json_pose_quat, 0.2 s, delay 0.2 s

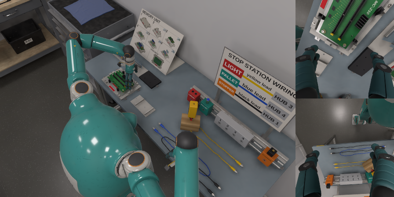R 169 -329 293, 1 0 -100, 0 100 0, 126, tips 0 -75 146, 12 74 147, -12 74 147. L 380 347 88, 0 0 -100, 82 57 0, 126, tips 0 75 145, 12 -74 147, -12 -74 147. Base. Camera -109 -533 1206, 34 50 -80, 79 -61 -4
{"right": {"position": [0.169, -0.329, 0.293], "rotation": [0.004, 0.000, 1.000, 0.002], "gripper": 0.126, "thumb": [0.000, -0.075, 0.146], "index": [0.012, 0.074, 0.147], "middle": [-0.012, 0.074, 0.147]}, "left": {"position": [0.380, 0.347, 0.088], "rotation": [0.001, -0.466, -0.885, 0.000], "gripper": 0.126, "thumb": [0.000, 0.075, 0.145], "index": [0.012, -0.074, 0.147], "middle": [-0.012, -0.074, 0.147]}, "base": [0.000, 0.000, 0.000]}

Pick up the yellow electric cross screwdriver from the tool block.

{"right": {"position": [0.170, -0.329, 0.292], "rotation": [0.003, 0.001, 1.000, 0.000]}, "left": {"position": [0.380, 0.347, 0.098], "gripper": 0.112, "thumb": [0.000, 0.062, 0.145], "index": [0.012, -0.062, 0.147], "middle": [-0.012, -0.062, 0.147]}}
